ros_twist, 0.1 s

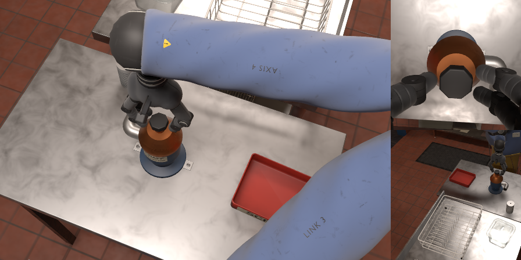R 529 -364 1068, -1 0 -100, 62 78 -1, 47, tips 0 -36 177, 15 34 178, -15 34 178. Camera 87 -288 1918, 42 -16 -90, -31 -95 2

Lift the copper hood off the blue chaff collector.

twist: {linear: {x: 0.000, y: 0.000, z: 0.000}, angular: {x: 0.00, y: 0.00, z: 0.00}}
gripper: {position: 0.046}
thumb: {thumb_x: 0.000, thumb_y: 0.016, thumb_z: 0.001}
index: {index_x: 0.000, index_y: 0.000, index_z: 0.000}
middle: {middle_x: 0.000, middle_y: -0.011, middle_z: 0.001}
